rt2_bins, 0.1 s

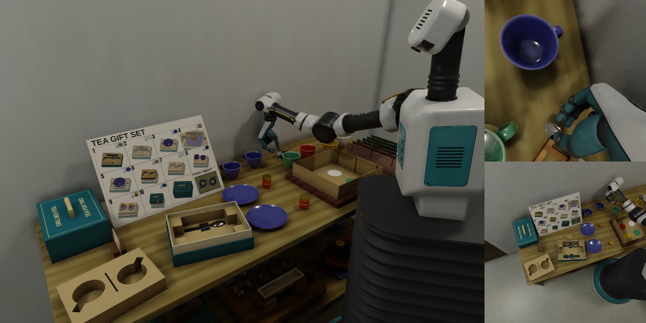R 513 -529 48, -55 0 -84, 84 0 -55, 13, tips 15 33 124, 23 61 126, 6 61 125, -10 41 66, -21 39 60. Base. Camera 289 892 673, 23 -87 -43, -97 -25 -3

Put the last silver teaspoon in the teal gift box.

0 129 129 127 128 131 129 223 128 128 128 128 128 128 128 128 128 128 128 128 128 128 128 128 128 128
